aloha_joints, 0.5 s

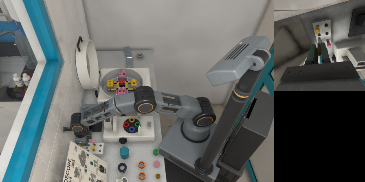R joints -40 59 60 0 62 7, 521 383 137, 0 0 -100, 55 -83 1, 14. Torso joints 557. Base. Camera -54 728 1228, 38 -55 -75, -83 -56 0
[-0.695, 1.023, 1.043, -0.006, 1.074, 0.115, 0.15, 0.557, 0.000, 0.000, 0.000]

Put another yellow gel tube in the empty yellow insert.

[-0.686, 0.868, 0.912, -0.005, 1.362, 0.104, 0.11, 0.557, 0.000, 0.000, 0.000]
